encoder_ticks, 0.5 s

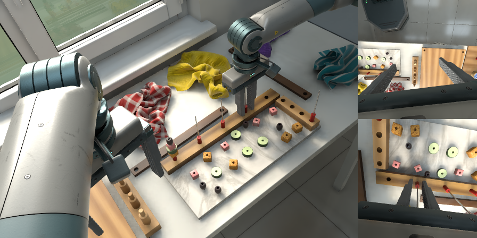R joints 98 29 -98 100 -83 84 -99, 602 -109 52, -1 0 -100, 18 98 0, 27. L joints -22 136 35 105 132 -83 36, 507 348 301, 0 0 -100, 0 100 0, 128. Torso joints 575. Camera 219 409 780, 54 -38 -76, -70 -69 -15
3165,2375,929,3189,1099,3007,925,27,1802,3596,2442,3244,3547,1100,2453,128,575

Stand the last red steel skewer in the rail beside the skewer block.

3173,2384,933,3231,1103,3010,958,30,1802,3596,2442,3245,3547,1100,2453,128,575
